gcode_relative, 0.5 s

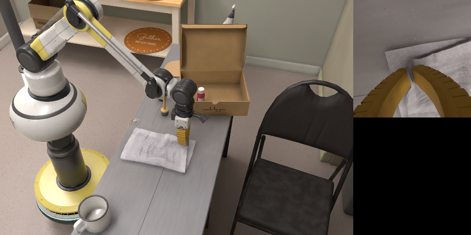R 422 -527 36, 0 0 -100, -69 -73 0, 3. Camera -33 -1304 1054, 34 63 -70, 88 -48 0

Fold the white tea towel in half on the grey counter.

G91 G1 X26.3 Y7.5 Z-18.6 A0.0 B0.0 C-0.7 S5.0
